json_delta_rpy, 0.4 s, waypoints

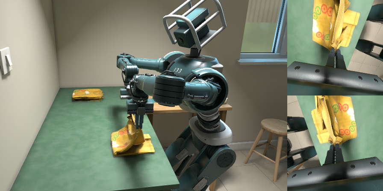R 318 -21 143, -1 17 -99, 100 3 -1, 4. L 301 130 143, 0 -10 -100, -100 -4 0, 5. Base. Camera 436 1079 616, -15 -93 -33, -99 15 3

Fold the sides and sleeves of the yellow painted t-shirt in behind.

{"right": {"position": {"x": 33.1, "y": 0.7, "z": 19.4}, "rotation": {"roll": 0.5, "pitch": 0.1, "yaw": 0.0}}, "left": {"position": {"x": 31.1, "y": 0.9, "z": 18.4}, "rotation": {"roll": -1.6, "pitch": 0.1, "yaw": 0.0}, "grip": 0.04}, "base": {"forward": -0.2, "left": 0.1, "turn_left": 0.0}}
